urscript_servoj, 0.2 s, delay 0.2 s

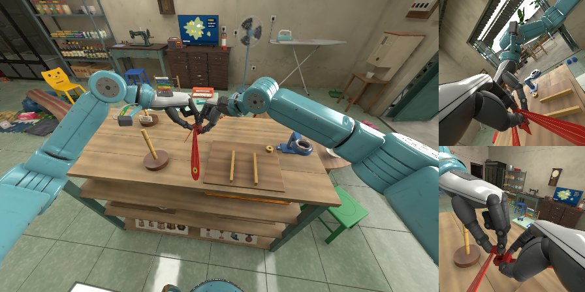R joints 89 11 -74 81 74 -49 47, 550 132 191, -20 52 -83, 85 51 12, 9, tips 16 29 124, 16 61 125, 7 45 62. L joints 58 44 -27 107 89 -68 -18, 527 152 216, 18 -37 -91, -45 79 -41, 2, tips 16 -34 125, 16 -57 125, 6 -45 63. Torso joints 268. Base. Head 9 44. Camera 165 13 487, 71 11 -70, 15 -99 0
servoj([1.5488, 0.2004, -1.2889, 1.4190, 1.2955, -0.8479, 0.8122]) # right
rq_move(231) # right
set_thumb([0.016, 0.029, 0.124]) # right
set_index([0.016, 0.061, 0.125]) # right
set_middle([0.007, 0.045, 0.062]) # right
servoj([1.0103, 0.7748, -0.4717, 1.8755, 1.5447, -1.1807, -0.3102]) # left
rq_move(249) # left
set_thumb([0.016, -0.034, 0.125]) # left
set_index([0.016, -0.057, 0.125]) # left
set_middle([0.006, -0.045, 0.063]) # left
set_torso([0.268])
set_base([0.000, 0.000, 0.0000])
set_head([0.1556, 0.7692])

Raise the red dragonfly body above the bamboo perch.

rq_move(255) # right
set_thumb([0.017, 0.039, 0.121]) # right
set_index([0.017, 0.050, 0.122]) # right
servoj([1.0270, 0.7479, -0.4806, 1.8010, 1.6042, -1.2200, -0.3687]) # left
rq_move(254) # left
set_thumb([0.018, -0.051, 0.119]) # left
set_index([0.018, -0.042, 0.119]) # left
